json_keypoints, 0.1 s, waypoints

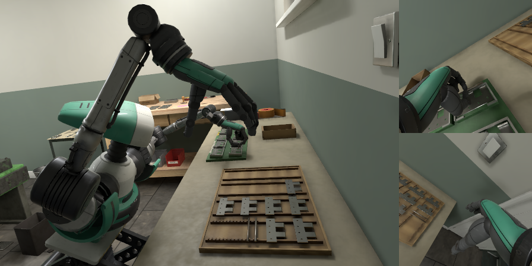R 554 -350 1174, -1 0 -100, 100 0 -1, 96, tips 15 -12 123, 21 106 124, 4 106 125, -13 107 122, -28 104 102. L 542 410 892, 15 -18 -97, -99 3 -16, 0, tips 18 -38 106, 19 -53 108, 6 -44 64, -10 -41 58, -22 -41 52. Base. Camera 621 -866 1304, -19 95 -25, 98 17 -13
{"right": {"points": [555.0, -350.4, 1294.1, 495.9, -350.2, 1174.7, 611.9, -350.1, 1173.6], "thumb": [15.0, -12.0, 123.1], "index": [21.1, 105.6, 124.2], "middle": [4.0, 106.3, 125.3], "ring": [-12.5, 106.7, 121.6], "little": [-28.1, 104.4, 102.2]}, "left": {"points": [523.7, 431.4, 1008.9, 531.9, 409.8, 890.7, 551.6, 409.3, 893.8], "thumb": [17.6, -38.1, 105.9], "index": [19.3, -53.0, 108.1], "middle": [6.3, -44.5, 64.2], "ring": [-9.8, -41.4, 57.7], "little": [-21.8, -41.2, 52.1]}, "base": [0.0, 0.0, 0.000]}

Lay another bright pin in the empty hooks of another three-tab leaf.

{"right": {"points": [553.2, -351.0, 1294.8, 495.2, -350.9, 1174.8, 611.2, -350.9, 1174.8]}, "left": {"points": [520.1, 427.3, 1001.6, 528.1, 408.8, 882.9, 547.9, 408.9, 885.9], "thumb": [17.7, -41.4, 104.9], "index": [19.8, -49.8, 105.5], "middle": [6.3, -44.6, 64.2], "ring": [-9.8, -41.5, 57.6], "little": [-21.1, -40.4, 52.6]}}
